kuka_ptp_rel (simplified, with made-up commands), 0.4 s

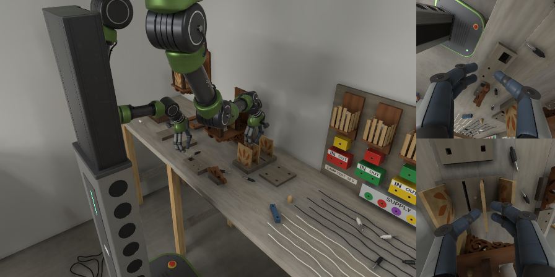R joints -26 26 57 -18 -53 -147, 604 14 934, -11 0 -99, -99 0 11, 18, tips 0 -18 146, 12 17 147, -12 17 147. L joints -1 -29 112 -7 -50 -150, 324 201 915, -4 -21 -98, 92 38 -12, 29, tips 0 24 146, 12 -22 146, -12 -22 146. Torso joints 824. Base. Camera -337 -934 1711, 50 71 -50, 81 -59 -3

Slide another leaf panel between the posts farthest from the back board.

R: PTP_REL {A1 -0.04, A2 0.13, A3 -0.43, A4 -0.11, A5 0.28, A6 0.17}
R: GRIP(1.6)
R: SET_thumb({thumb_x 0.0, thumb_y 5.8, thumb_z 0.0})
R: SET_index({index_x 0.0, index_y -5.6, index_z 0.0})
R: SET_middle({middle_x 0.0, middle_y -6.5, middle_z 0.1})
L: GRIP(29.0)
